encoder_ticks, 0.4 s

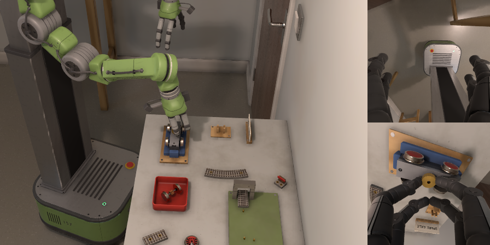R joints 5 -6 49 69 142 128 4, 542 -201 77, 16 13 -98, -61 79 0, 18, tips 18 -17 147, 18 18 146, -18 8 143, -18 -6 142. L joints -6 -59 93 82 111 159 -153, 350 169 160, 0 0 -100, 0 -100 0, 126, tips 18 74 147, 18 -74 147, -18 -74 147, -18 74 147. Torso joints 776. Base. Camera 982 -1266 1148, -28 69 -67, 93 38 1
2101,1981,2602,2828,3666,3508,2096,18,18,-17,147,18,18,146,-18,8,143,-18,-6,142,1979,1378,3111,2981,3308,3852,305,126,18,74,147,18,-74,147,-18,-74,147,-18,74,147,776,0,0,2048

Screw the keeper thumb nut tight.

2051,2003,2532,2901,3535,3510,2711,4,18,-7,143,18,5,141,-18,5,142,-18,-3,141,1979,1378,3111,2981,3309,3851,305,126,18,74,147,18,-74,147,-18,-74,147,-18,74,147,776,0,0,2048
